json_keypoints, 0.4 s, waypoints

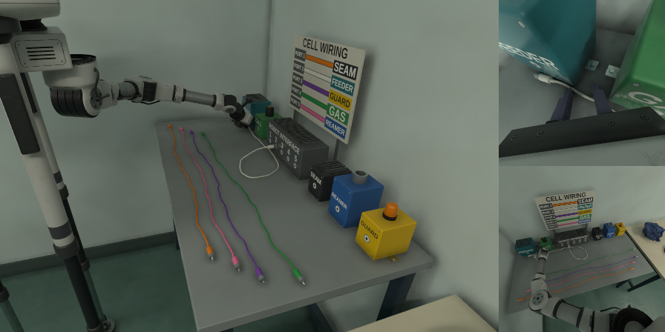R 977 258 16, 66 27 -70, 38 -93 0, 35. Base. Camera 190 -971 583, 48 74 -48, 85 -53 3
{"arm": {"points": [897.5, 226.2, 99.6, 966.6, 283.8, 15.5, 987.4, 232.5, 15.7]}, "base": [0.0, 0.0, 0.000]}

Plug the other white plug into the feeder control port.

{"arm": {"points": [897.5, 226.4, 99.4, 972.9, 268.7, 15.3, 981.2, 248.1, 15.4]}, "base": [-0.1, 0.0, 0.000]}
